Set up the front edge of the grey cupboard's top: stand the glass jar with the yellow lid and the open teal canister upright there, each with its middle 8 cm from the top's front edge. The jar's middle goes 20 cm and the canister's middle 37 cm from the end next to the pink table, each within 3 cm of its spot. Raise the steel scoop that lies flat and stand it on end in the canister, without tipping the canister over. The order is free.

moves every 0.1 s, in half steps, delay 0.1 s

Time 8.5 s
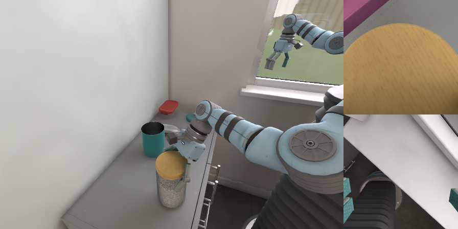C531 R655556474500600500591500541120e679517422 L504605332453586479459500591102e559545292

hold
hold
hold
hold
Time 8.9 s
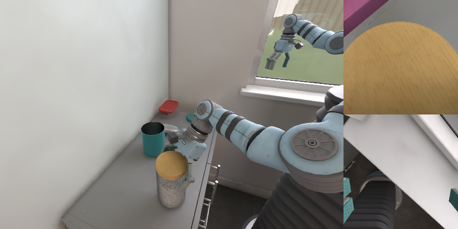C531 R656556474500600500591500541120e679517422 L504606332453586479459501591120e560545292

hold
L502500500
L502502500
hold
hold
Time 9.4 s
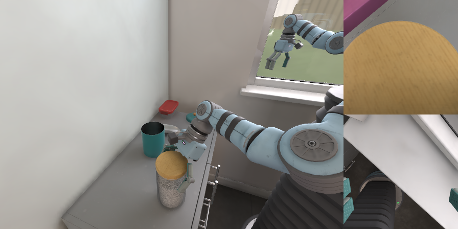C531 R656556474500600500591500541120e679517422 L504606332453586478459501591120e560546292

L500496500
L508476503
L519452506
L525426511
